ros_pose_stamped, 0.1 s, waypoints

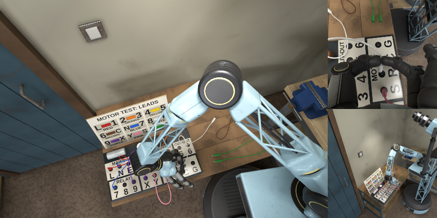R 272 432 122, -1 -64 -77, -100 2 0, 0, tips 0 -14 158, 30 101 173, 0 6 162, -30 101 173. Camera 108 483 1172, 42 0 -91, -14 -99 -6
pose: {position: {x: 0.2724, y: 0.4316, z: 0.1219}, orientation: {x: 0.657, y: -0.673, z: 0.239, w: 0.241}}
gripper: {position: 0.0000}
thumb: {thumb_x: 0.0000, thumb_y: -0.0141, thumb_z: 0.1583}
index: {index_x: 0.0303, index_y: 0.1010, index_z: 0.1730}
middle: {middle_x: 0.0000, middle_y: 0.0061, middle_z: 0.1615}
ring: {ring_x: -0.0303, ring_y: 0.1009, ring_z: 0.1731}

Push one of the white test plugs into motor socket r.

pose: {position: {x: 0.2685, y: 0.4367, z: 0.1076}, orientation: {x: 0.659, y: -0.675, z: 0.234, w: 0.237}}
thumb: {thumb_x: 0.0000, thumb_y: -0.0100, thumb_z: 0.1562}
index: {index_x: 0.0303, index_y: 0.1013, index_z: 0.1727}
middle: {middle_x: 0.0000, middle_y: -0.0010, middle_z: 0.1574}
ring: {ring_x: -0.0303, ring_y: 0.1027, ring_z: 0.1723}
